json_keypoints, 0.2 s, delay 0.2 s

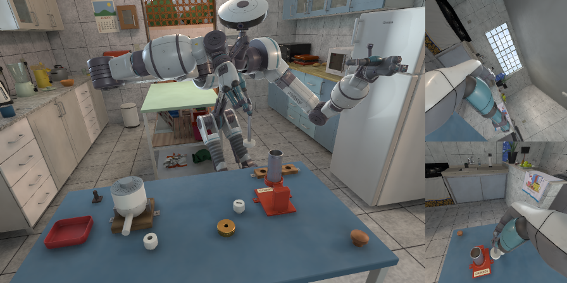R 623 -323 1155, 37 36 -86, 69 -72 -1, 0, tips 21 45 153, 24 71 155, 9 56 79. L 738 104 1262, 1 -99 17, -100 -2 -8, 119, tips 21 14 152, 30 -130 154, 6 -130 154. Camera 1193 -757 1388, -80 42 -44, 49 87 -5
{"right": {"points": [579.4, -365.6, 1258.1, 616.5, -315.4, 1155.1, 630.3, -329.9, 1155.0], "thumb": [21.0, 44.9, 152.7], "index": [24.2, 71.3, 155.1], "middle": [9.0, 56.0, 78.6]}, "left": {"points": [737.1, 222.0, 1242.3, 668.6, 102.3, 1256.7, 807.2, 105.1, 1267.7], "thumb": [21.4, 13.5, 151.9], "index": [29.9, -129.6, 153.6], "middle": [5.8, -130.1, 154.5]}}

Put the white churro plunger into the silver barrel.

{"right": {"points": [631.2, -303.4, 1246.5, 666.5, -251.9, 1143.5, 680.9, -265.8, 1143.5], "thumb": [22.4, 56.8, 149.1], "index": [26.0, 58.4, 150.9], "middle": [9.0, 56.0, 78.5]}, "left": {"points": [737.0, 222.4, 1242.1, 668.6, 102.6, 1256.5, 807.1, 105.5, 1267.5], "thumb": [21.3, 13.5, 151.9], "index": [30.0, -129.5, 153.6]}}
